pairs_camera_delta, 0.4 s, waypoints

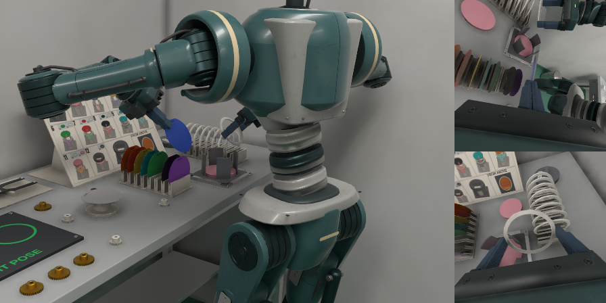R 22 -67 1647, -63 55 54, 50 -24 83, 98. L -163 -72 1403, 62 61 50, 76 -32 -56, 0. Base. Camera 533, 4 -96 -29

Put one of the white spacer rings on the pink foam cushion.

R: position x=-13 y=+10 z=-27 rotation rx=-9.2 ry=+4.1 rz=-15.5 grip=-3 | L: position x=+11 y=-1 z=-1 rotation rx=-8.3 ry=+3.9 rz=-13.9 grip=+1 | base forward=+1 left=+0 turn_left=+0.0
